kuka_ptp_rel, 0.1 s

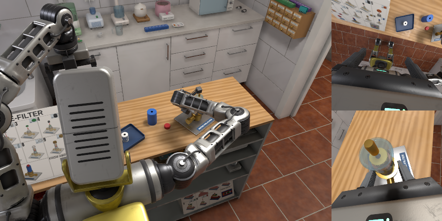R joints 101 71 -113 101 49 -86 104, 473 -506 77, 26 -63 -73, -92 -39 0, 58. L joints 161 0 -125 57 -16 110 -132, 341 13 464, 0 0 -100, 0 -100 0, 110. Torso joints 405. Base. Camera -332 -29 931, 68 -26 -68, -35 -94 1

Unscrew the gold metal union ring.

R: PTP_REL {A1 0.07, A2 4.36, A3 0.42, A4 2.18, A5 -0.79, A6 6.62, A7 -8.53}
R: GRIP(51.8)
L: PTP_REL {A1 -0.04, A2 -0.03, A3 -0.01, A4 -0.06, A5 -0.01, A6 0.02, A7 -0.01}
